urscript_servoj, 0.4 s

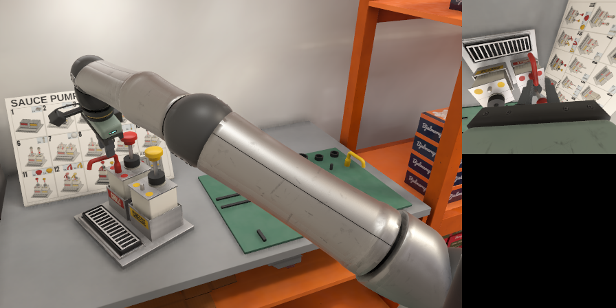R joints -48 62 -49 47 34 63 88, 723 347 1010, 38 -3 -92, 88 32 35, 24. Torso joints 518. Camera -176 382 1458, 81 -32 -48, -37 -93 -1
servoj([-0.8381, 1.0835, -0.8538, 0.8154, 0.5872, 1.0975, 1.5442])
rq_move(200)
set_torso([0.518])

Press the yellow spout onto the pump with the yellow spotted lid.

servoj([-0.8235, 1.0181, -0.8855, 0.8380, 0.6102, 1.1482, 1.4326])
rq_move(181)
set_torso([0.519])
